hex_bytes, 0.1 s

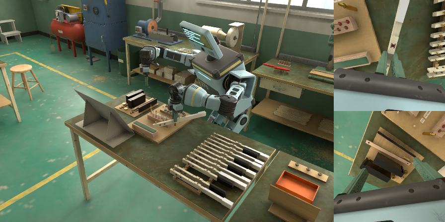R -145 810 1845, 0 100 0, 9 0 -100, 110. L 62 862 1380, 0 100 0, 42 0 -91, 12. Base. Camera 1032, 1 50 86, 100 -1 0

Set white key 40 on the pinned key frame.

8008008008008008000008476898087FF8036D8FFC800800800
